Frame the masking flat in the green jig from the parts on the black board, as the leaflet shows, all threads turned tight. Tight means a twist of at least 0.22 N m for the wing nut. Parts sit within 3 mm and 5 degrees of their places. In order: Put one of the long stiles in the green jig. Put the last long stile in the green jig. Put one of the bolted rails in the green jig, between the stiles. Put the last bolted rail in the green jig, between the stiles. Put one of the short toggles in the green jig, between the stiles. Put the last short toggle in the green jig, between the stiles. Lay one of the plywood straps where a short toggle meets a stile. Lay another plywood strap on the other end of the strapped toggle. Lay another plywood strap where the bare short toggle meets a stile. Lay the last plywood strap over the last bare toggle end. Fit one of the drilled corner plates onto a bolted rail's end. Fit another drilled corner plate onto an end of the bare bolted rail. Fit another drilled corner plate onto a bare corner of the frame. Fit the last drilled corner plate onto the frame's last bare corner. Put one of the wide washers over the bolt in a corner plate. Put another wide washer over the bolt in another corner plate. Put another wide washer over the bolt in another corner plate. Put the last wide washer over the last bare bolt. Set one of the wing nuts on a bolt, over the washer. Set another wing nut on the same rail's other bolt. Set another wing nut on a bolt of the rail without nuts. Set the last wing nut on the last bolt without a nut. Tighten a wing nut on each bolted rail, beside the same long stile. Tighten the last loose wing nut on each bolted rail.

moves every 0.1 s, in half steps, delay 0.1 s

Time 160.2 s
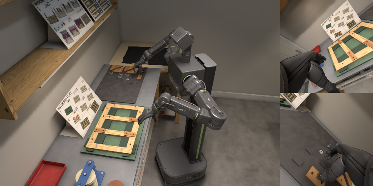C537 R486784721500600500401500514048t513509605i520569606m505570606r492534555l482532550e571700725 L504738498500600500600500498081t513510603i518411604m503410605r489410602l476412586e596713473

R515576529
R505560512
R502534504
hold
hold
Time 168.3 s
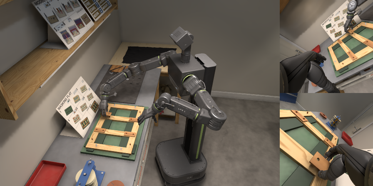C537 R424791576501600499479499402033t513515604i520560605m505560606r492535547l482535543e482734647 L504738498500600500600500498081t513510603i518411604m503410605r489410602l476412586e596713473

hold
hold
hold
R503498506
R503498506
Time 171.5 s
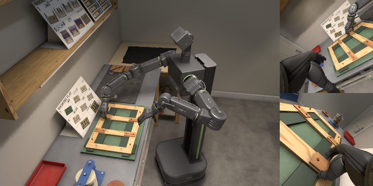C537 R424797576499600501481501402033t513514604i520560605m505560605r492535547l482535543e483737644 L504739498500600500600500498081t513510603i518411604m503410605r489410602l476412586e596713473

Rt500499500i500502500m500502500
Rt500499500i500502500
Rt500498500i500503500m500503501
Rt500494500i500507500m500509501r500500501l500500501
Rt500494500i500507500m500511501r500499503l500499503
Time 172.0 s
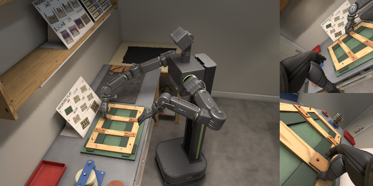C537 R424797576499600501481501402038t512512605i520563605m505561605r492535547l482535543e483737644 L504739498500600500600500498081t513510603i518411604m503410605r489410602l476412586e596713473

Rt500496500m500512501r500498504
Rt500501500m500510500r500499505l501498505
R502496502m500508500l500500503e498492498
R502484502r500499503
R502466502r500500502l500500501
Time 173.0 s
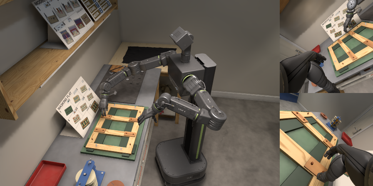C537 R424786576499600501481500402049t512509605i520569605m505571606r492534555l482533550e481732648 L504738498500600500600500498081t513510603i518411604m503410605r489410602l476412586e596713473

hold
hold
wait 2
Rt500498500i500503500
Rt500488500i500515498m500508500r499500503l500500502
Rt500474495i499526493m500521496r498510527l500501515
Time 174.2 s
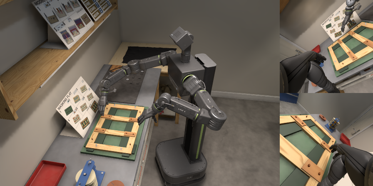C537 R424782576500600500481500402081t512471592i518607592m503605595r488593596l476579588e481730649 L504739498500600500600500498081t513510603i518411604m503410605r489410602l476412586e596713473

R502498504t501500499i500499501m501500500l503505495
R504498516500504500500t500506505i500493506m500493506r500493506l504489510
R508498535500512500500t500511509i500487509m500488509r500489509
R513498569500522500500t500511509i500486509m500488509r500488509e500490582
R518498603500532500500t500508506i500488507m500488507r500494504e510484620
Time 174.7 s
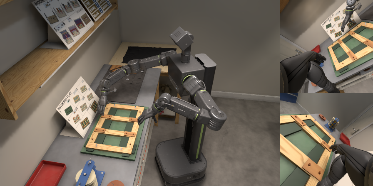C537 R424782578500600500478500402081t513474593i518604595m503604597r489603595l476595581e481729652 L504739498500600500600500498081t513510603i518411604m503410605r489410602l476412586e596713473

R523498626498542500500t500505503i500496503m500494503r500494503l500498501e520482639
R526498640498546498500t500504502i500497502m500496502e532482641
R529498646498548498500t500505502e544480638
R529498648500550498500t500500499i500496501m500497501
R529500648500550498500t500496498i500499501m500499501
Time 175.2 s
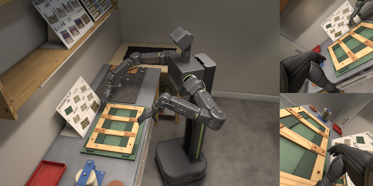C537 R428782602499600500453500412081t513484600i518593602m504593603r489594600l476590584e485726679 L504738498500600500600500498081t513510603i518411604m503410605r489410602l476412586e596713473

R527500648500550498500t500501501i500501500m500501500
R527500648500550498500t500505502i500499500m500499500
R525498650502550498500t500503502i500499500m500501500
R525498650502550500500t500502501
R525498650502550500500i500501500m500501500
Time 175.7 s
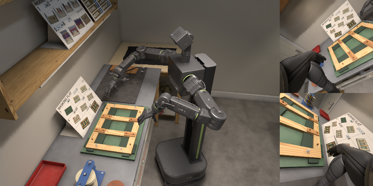C537 R433782631500600500425500434081t513487601i518591603m504592604r489593600l476590584e499723702 L504738498500600500600500498081t513510603i518411604m503410605r489410602l476412586e596713473

R527498648500550500500
R527498648500550498500
R527500648500550498500
R525500648502550500500
R527500646502550500500
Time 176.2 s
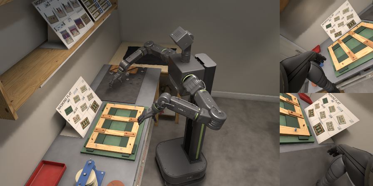C537 R438782662500600500407500464081t513487602i518592603m504593604r489593600l476590584e516719717 L504738498500600500600500498081t513510603i518411604m503410605r489410602l476412586e596713473

R527498646502550500500
R527498646500550500500
R527498646500550500500
R527498646500550500500
R527498646502550500500
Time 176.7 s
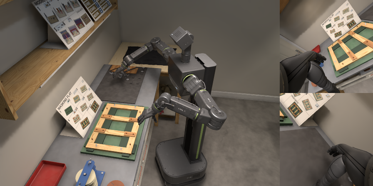C537 R443782692500600500400500499081t513487602i518592603m504593604r489593600l476590584e531714724 L504738498500600500600500498081t513510603i518411604m503410605r489410602l476412586e596713473

R527498646502550500500e543490512 Le498498500
R527500646502550500500e537494508
R527498646500550500500e531498509
R527500646500550500500
R527498646502550500500
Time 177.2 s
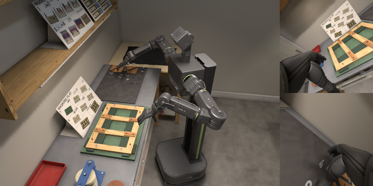C537 R448782721500600500406500534081t513487602i518592603m504593604r489593600l476590584e540711726 L504738498500600500600500498081t513510603i518411604m503410605r489410602l476412586e596712473

R527498646502550500500
R527498646502550500500
R527498646502550500500
R525502644502550500500
R524508642502550500500
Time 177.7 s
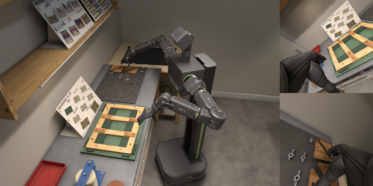C537 R454782752501600499424501564081t513487602i518592603m504593604r489593600l476590584e542711727 L504738498500600500600500498081t513510603i518411604m503410605r489410602l476412586e596712473

R520532621504542502500
R517562589506530503500
R511576551506518503500
R506570523
R503548508504504504500
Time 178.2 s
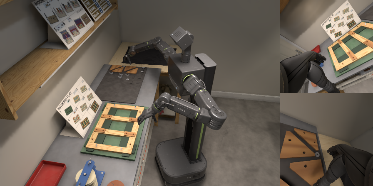C537 R458790774500600501443499582081t513487602i518592603m504593604r489593600l476590584e533715724 L504738498500600500600500498081t513510603i518411604m503410605r489410602l476412586e596712473

hold
hold
hold
hold
hold
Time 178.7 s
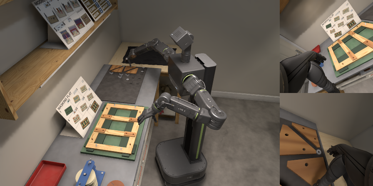C537 R458796775498600502445497583081t513487602i518592603m504593604r489593600l476590584e530717723 L504738498500600500600500498081t513510603i518411604m503410605r489410602l476412586e596712473

hold
R502498496
R501498494
hold
hold
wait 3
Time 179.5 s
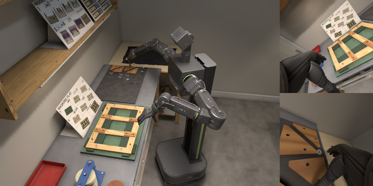C537 R458796775498600502445497583081t513487602i518592603m504593604r489593600l476590584e530717723 L504738498500600500600500498081t513510603i518411604m503410605r489410602l476412586e596712473

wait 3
R502514500
R502530500
R502540500
R502538500
R502524500
hold
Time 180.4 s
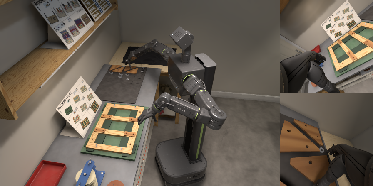C537 R458802775498600502445497583081t513487602i518592603m504593604r489593600l476590584e527720722 L504738498500600500600500498081t513510603i518411604m503410605r489410602l476412586e596712473

R502502500
hold
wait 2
Rt500505502i500495502m500494501r500495502l500496503
Rt500510503i500490503m500488502r500489502l501492505
Rt500511502i500489502m500488501r500489501l501492505
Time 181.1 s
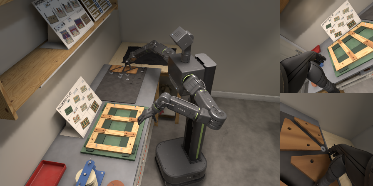C537 R457803775498600502445497583081t513487602i518591603m504592604r489593601l476590584e526721722 L504738498500600500600500498081t513510603i518411604m503410605r489410602l476412586e596712473

Ri500492501m500490500r500489500l501492504
Rt500496499i500499500m500501500r500494500
Rt500502501i499497501m500500501
Rt500510503i499495502m500499501
Rt500514503i499492502m500496501
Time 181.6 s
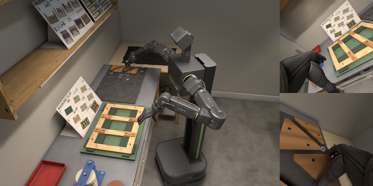C537 R457803775498600502445497583080t513490603i518583605m503584605r490578602l477580590e526721722 L504738498500600500600500498081t513510603i518411604m503410605r489410602l476412586e596712473

Rt500512502m500496500
Rt500515503i500488500m501491499r500496500l500496502
hold
Rm501492500
Rt500516503i499492500m501494500
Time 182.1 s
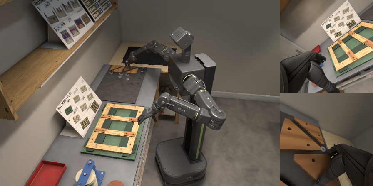C537 R457803775498600502445497583076t512492604i519579605m503581605r490575602l477575592e526721722 L504738498500600500600500498081t513510603i518411604m503410605r489410602l476412586e596712473

hold
hold
R502482500500498500500
R502460500500498498500
R502424498498498498500
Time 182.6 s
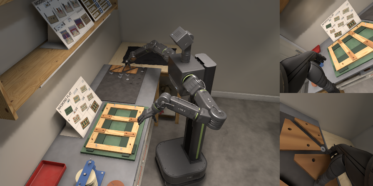C537 R457802775499600502445497583076t512492604i519580605m502582605r490574602l477574592e527721722 L504738498500600500600500498081t513510603i518411604m503410605r489410602l476412586e596712473

R501398490498494498500
R498394462496480498500
R493408430498464498500i498491501m502493500
R490440402498448498500e560474516
R489468387498440498500e550484513
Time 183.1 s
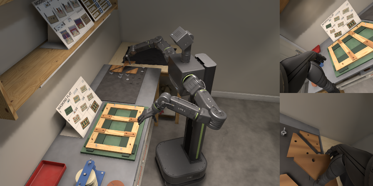C537 R457784768500600501435499576076t512493604i519580605m503582605r490574602l477574592e536713725 L504738498500600500600500498081t513510603i518411604m503410605r489410602l476412586e596712473

R488486379498436500500e539492508
R487494375498436500500
R489498374498436500500
R489500374498434500500t501515503
R489500374498434500500
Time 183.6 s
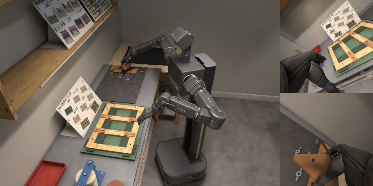C537 R454782744500600501409500541076t512492604i519580605m503582605r490574602l477574592e544710727 L504738498500600500600500498081t513510603i518411604m503410605r489410602l476412586e596712473

R487500375498434500500
R487498375498434500500
R487498375498434500500
R487500375498436500500
R487500375498436500500
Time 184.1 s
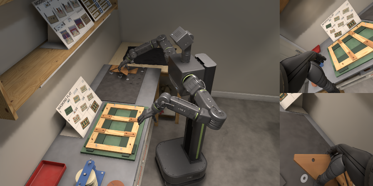C537 R450782719500600501400500496076t513492604i519580605m503582605r490574602l477574592e543710727 L504738498500600500600500498081t513510603i518411604m503410605r489410602l476412586e596712473

R487500375498436500500
R489500374498434500500
R490500378498436500500
R488498385498440500500
R490498402500450500500
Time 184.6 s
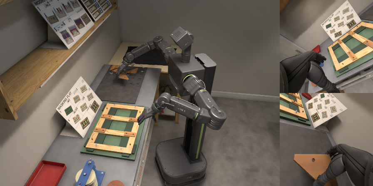C537 R447782694500600501412500453076t513492604i519580605m503582605r490574602l477574592e536713725 L504738498500600500600500498081t513510603i518411604m503410605r489410602l476412586e596712473

R495498426500462500500t500514503i497491501
R498498456500476500500
R500498478
hold
hold
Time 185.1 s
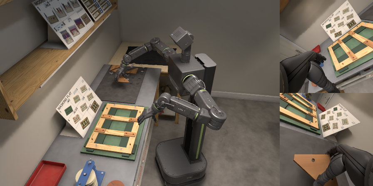C537 R446782682500600501424500435076t513492604i518580605m503582605r490574602l477574592e529715723 L504738498500600500600500498081t513510603i518411604m503410605r489410602l476412586e596712473

hold
hold
hold
R502500502
R504500502
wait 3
Rt499513503m502493501
B500502506
B501505516
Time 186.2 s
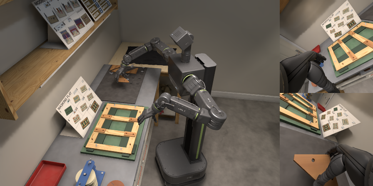C537 R446782682500600501424500435076t513492604i518580605m503582605r490574602l477574592e529715723 L504738498500600500600500498081t513510603i518411604m503410605r489410602l476412586e596712473

B502509528
B503513540
B504517550
B505519559
R502498498500500500500 B505522566
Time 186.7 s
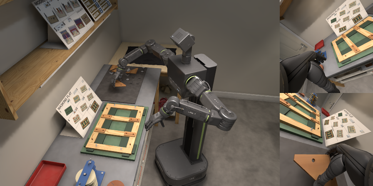C537 R438782660500600500432500426077t512492604i518579605m503582606r490574602l477574592e516715710 L517738484500600500600500510081t513510603i518411604m503410605r489410602l476412586e611712470

R502498502 B504524572
B504525577
B505526580
B505526580
B505526578
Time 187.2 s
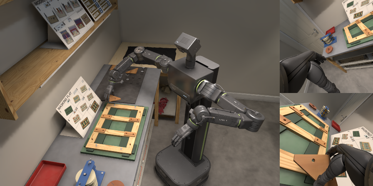C537 R430782606500600500454500411077t512492604i518579605m503582606r490574602l477574592e492715675 L553738457500600500593500536081t513510603i518411604m503410605r489410602l476412586e648713469

B505524575
B505523570
R502498502 B504521563
B503518555
B503515546
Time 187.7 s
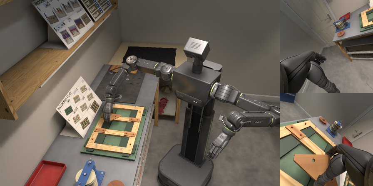C537 R437782552500600500479500402077t512492604i518579605m503582606r490574602l477574592e478715635 L595739441500600500580500560081t513510603i518411604m503410605r489410602l476412586e683713478

B503511535
B502507524
B501504512
hold
hold
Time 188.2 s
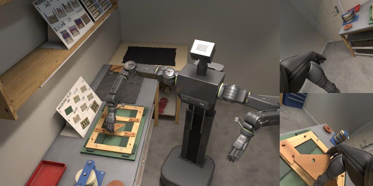C537 R445782529499600500491500400077t512492604i518579605m503582606r490574602l477574592e475715616 L614739437500600500573500569081t513510603i518411604m503410605r489410602l476412586e698713484

hold
hold
hold
R511498489500492500500
R523498474500482500500
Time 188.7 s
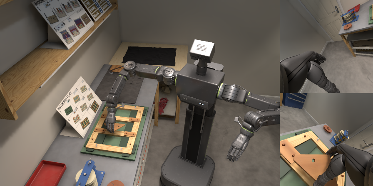C537 R444782530500600500491500400077t512492604i518579605m503582606r490574602l477574592e475715616 L614738438500600500573500568081t513510603i518411604m503410605r489410602l476412586e698712484

R541498450500466500500t501514503
R555498428500454500500
R566498413500444500500
R571498406500440500500
R575498404498436500500
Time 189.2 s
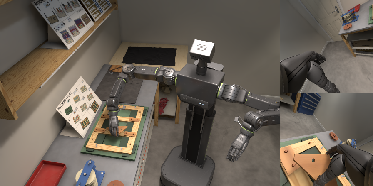C537 R452782519499600500514501401076t513492604i518579605m503582606r490574602l477574592e472718608 L614738438500600500573500568081t513510603i518411604m503410605r489410602l476412586e697712484

R573500406498436498500
R568514415498442498500
R557530428496452496500e495528410
R538540454496470496500
R520540478494484499500
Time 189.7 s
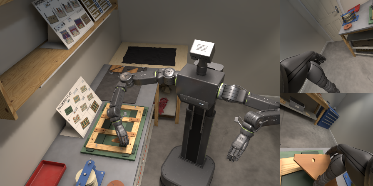C537 R466784501501600500554499416076t513492604i518579605m503582606r490574602l477574592e469724589 L614738438500600500573500568081t513510603i518411604m503410605r489410602l476412586e698713484

R508528495
hold
hold
hold
hold
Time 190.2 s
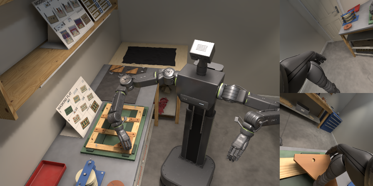C537 R468790498501600497560497420076t513492604i518579605m503582606r490574602l477574592e469726585 L614738438500600500573500568081t513510603i518411604m503410605r489410602l476412586e698713484

hold
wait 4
R502500500500500502500
R504504500501498506500t499513503
R506506499501498508500
R504510500
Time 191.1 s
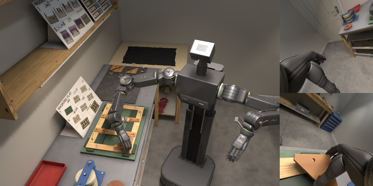C537 R468790497500600497560498420077t513492604i518579605m503582606r490574602l477574592e469726585 L614738438500600500573500568081t513510603i518411604m503410605r489410602l476412586e698713484

R502512500
R502514502
R500514502
R500514502
R500514502
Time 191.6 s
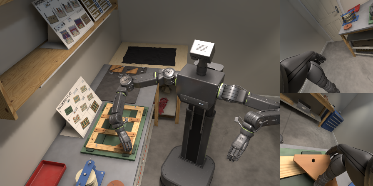C537 R469793497498600498560499420077t512491604i518579606m503581606r490574602l477574592e469727584 L614738438500600500573500568081t513510603i518411604m503410605r489410602l476412586e698713484

R502514502
R502514502
R500514502
R500514502
R500512502
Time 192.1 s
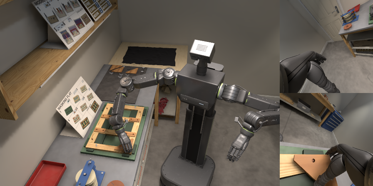C537 R469796497498600498560499420077t512491604i518579606m503581606r490574602l477574592e470729583 L614738438500600500573500568081t513510603i518411604m503410605r489410602l476412586e698713484

hold
hold
Rt501512503i498493501m502495500
Rt500505501i499497500m501498500
Rt500499500i500501500m500501500l500501500
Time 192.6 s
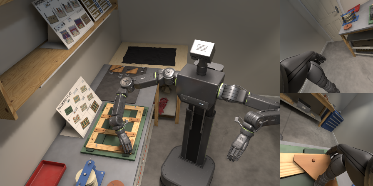C537 R469797497498600497560499420077t512491604i518579606m503581606r490574602l477574592e470729583 L614738438500600500573500568081t513510603i518411604m503410605r489410602l476412586e698713484

Ri500501500r500501500
Rt500499499i500502500m500502500r500503500l500502499
Rt500498499i500502500m500503500r500504500l500503499
Rt500495498i500505500m500507501r500506500l500505498
Rt500494497i500510497m500512498r500512500l500510496
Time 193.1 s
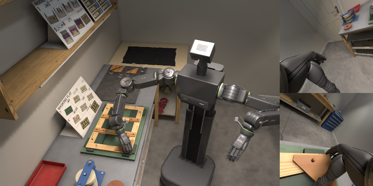C537 R469797497498600497560499420080t512489603i518582605m503582605r490577602l477576591e470729583 L614738438500600500573500568081t513510603i518411604m503410605r489410602l476412586e698713484

Rt500497498m501514497r500513499l500511494
Rt500501500i499505498m501511497r500510498
Rt500502501m501502499r500506498
R502484502m500497501r500503499
R500468504502500500500l499504498
